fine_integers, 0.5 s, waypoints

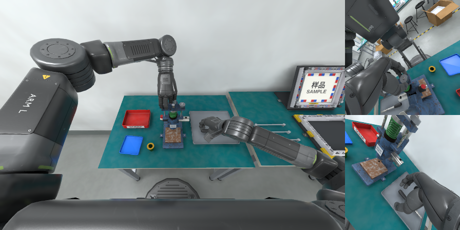R 362 -176 911, 0 0 -100, 94 35 0, 50, tips 15 14 124, 23 79 125, 6 79 125, -10 40 66, -21 39 59. L 430 36 1058, 0 1 -100, 100 7 0, 18, tips 13 -30 124, 25 -63 126, 6 -63 125, -10 -40 62, -21 -40 56. Base. Head 0 52. Camera 70 -3 1443, 61 0 -79, 0 -100 0
36152,-17563,91087,-17940,-25778,-59,5012,1532,1393,12422,2347,7904,12523,583,7907,12488,-980,4026,6572,-2150,3938,5947,43026,3636,105828,-21412,-22947,-72,1777,1311,-2987,12356,2457,-6275,12557,573,-6253,12488,-1003,-3975,6190,-2103,-3971,5590,0,0,0,-12,9084

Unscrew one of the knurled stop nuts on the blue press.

36145,-17546,91137,-17944,-25783,-65,5038,1541,1400,12424,2327,7875,12519,579,7857,12486,-987,4045,6526,-2090,3946,5895,42959,3799,105836,-4356,-31089,-135,263,1909,-5774,11266,2164,-4757,11998,509,-4954,11893,-996,-4080,5748,-2108,-4018,5269,-5,5,1,-17,9080
